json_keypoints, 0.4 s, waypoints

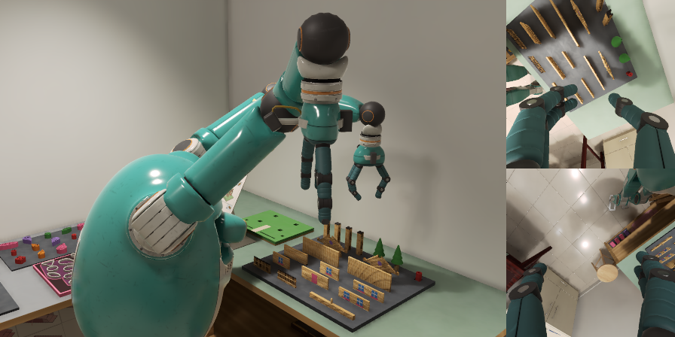R 307 -437 525, 0 0 -100, 0 100 0, 126, tips 0 -75 146, 12 74 147, -12 74 147. L 545 238 293, 0 0 -100, 100 9 0, 45, tips 0 35 146, 12 -27 147, -12 -27 147. Base. Camera 200 -1184 789, 1 96 -28, 100 -1 0
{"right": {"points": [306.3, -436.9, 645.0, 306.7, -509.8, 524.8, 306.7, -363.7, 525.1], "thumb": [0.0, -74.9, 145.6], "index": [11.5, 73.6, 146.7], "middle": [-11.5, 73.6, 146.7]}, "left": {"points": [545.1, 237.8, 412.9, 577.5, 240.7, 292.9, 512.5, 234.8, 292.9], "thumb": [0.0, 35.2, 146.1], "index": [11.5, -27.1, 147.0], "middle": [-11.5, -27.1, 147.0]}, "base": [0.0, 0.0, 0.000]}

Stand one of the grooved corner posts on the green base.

{"right": {"points": [306.4, -436.7, 644.9, 306.7, -509.7, 524.9, 306.8, -363.6, 525.0]}, "left": {"points": [563.8, 332.3, 349.9, 583.8, 349.7, 230.1, 544.5, 315.9, 229.8], "thumb": [0.0, 25.3, 145.0], "index": [11.5, -22.2, 145.5], "middle": [-11.5, -22.2, 145.5]}, "base": [0.1, 0.0, 0.000]}
